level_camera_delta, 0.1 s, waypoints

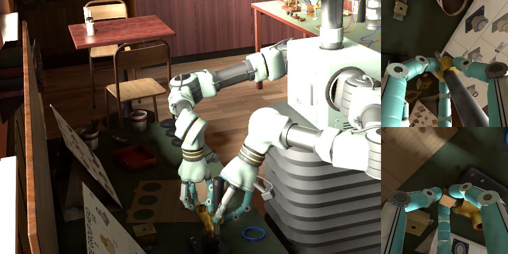R -40 863 1537, 0 100 0, 26 0 -97, 13, tips 0 -12 144, 15 7 145, -13 7 145. L 20 732 1248, -49 87 -9, -25 -24 -94, 26, tips 0 22 146, 15 -8 144, -21 -11 146. Base. Camera 952, -3 37 93, 100 7 0

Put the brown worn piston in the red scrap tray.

R495500510501501500487t500515491i474487482m524488483 L499500501500500500486t499486494i489505494m518514490 B500500500
